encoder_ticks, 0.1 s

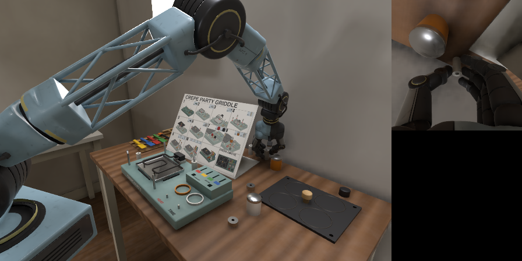R joints 48 57 29 76 -14 34 -119, 862 -412 45, 40 5 -91, -8 100 2, 17, tips 0 -21 175, 30 16 177, 0 19 178, -30 16 177. Torso joints 469. Base. Camera -105 -478 484, 87 36 -34, 38 -93 -3
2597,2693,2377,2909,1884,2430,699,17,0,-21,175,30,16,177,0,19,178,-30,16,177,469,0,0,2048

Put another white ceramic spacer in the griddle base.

2616,2672,2387,2916,1888,2447,690,1,0,-12,173,30,14,177,0,12,176,-30,12,176,469,0,0,2048
